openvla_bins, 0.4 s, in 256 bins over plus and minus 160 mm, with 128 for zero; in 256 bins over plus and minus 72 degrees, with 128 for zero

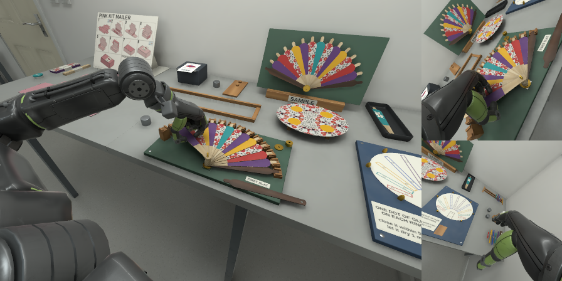R 557 47 83, 0 77 64, 58 -52 63, 96, tips 15 -12 123, 21 106 124, 4 106 125, -13 107 122, -28 104 102. L -55 -4 540, -2 76 65, -82 36 -44, 13, tips 17 -24 106, 18 -60 108, 6 -43 69, -10 -40 62, -21 -40 56. Base. Head 35 40. Camera 1252, 0 -77 -64

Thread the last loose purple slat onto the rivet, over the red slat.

128 128 128 128 128 128 255 128 128 128 128 128 128 128 128 128 128 128 128 128 128 128 128 129 129 125 129 126 28 128 128 128 128 128 128 128 128 128 128 128 128 128 128 128 128 128 128 128 128
